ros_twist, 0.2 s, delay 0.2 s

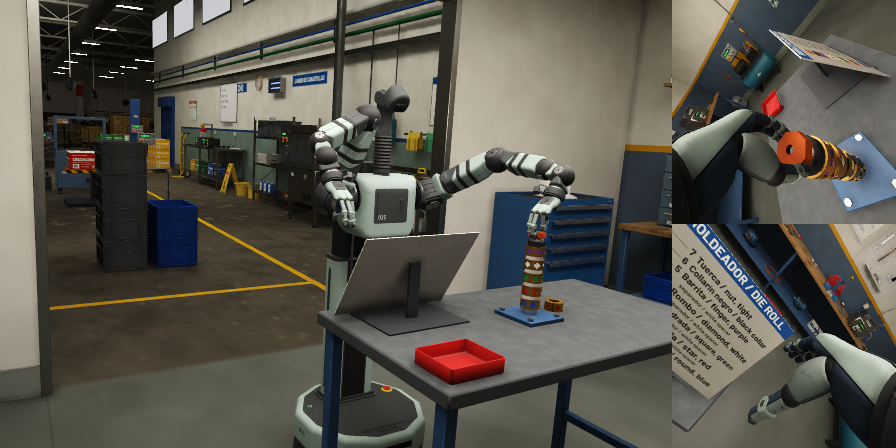R 385 -351 295, 0 0 -100, 100 0 0, 81, tips 13 -10 103, 18 89 104, 3 90 105, -11 90 102. L 602 220 272, 0 0 -100, -20 98 0, 42, tips 14 -10 105, 19 -65 105, 4 -64 105, -9 -36 47. Base. Camera 1774 -1181 546, -85 50 -16, 49 87 5

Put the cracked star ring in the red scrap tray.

right_twist: {linear: {x: 0.000, y: 0.000, z: 0.000}, angular: {x: 0.00, y: 0.00, z: 0.00}}
right_gripper: {position: 0.081}
right_thumb: {thumb_x: 0.000, thumb_y: 0.000, thumb_z: 0.000}
right_index: {index_x: 0.000, index_y: 0.000, index_z: 0.000}
right_middle: {middle_x: 0.000, middle_y: 0.000, middle_z: 0.000}
right_ring: {ring_x: 0.000, ring_y: 0.000, ring_z: 0.000}
left_twist: {linear: {x: -0.003, y: 0.004, z: 0.005}, angular: {x: 0.00, y: 0.00, z: 0.00}}
left_gripper: {position: 0.044}
left_thumb: {thumb_x: -0.003, thumb_y: 0.006, thumb_z: 0.000}
left_index: {index_x: 0.000, index_y: 0.000, index_z: 0.000}
left_middle: {middle_x: -0.001, middle_y: -0.006, middle_z: -0.005}
left_ring: {ring_x: 0.000, ring_y: 0.000, ring_z: 0.000}
cmd_vel: {linear: {x: 0.000, y: 0.000}, angular: {z: 0.00}}
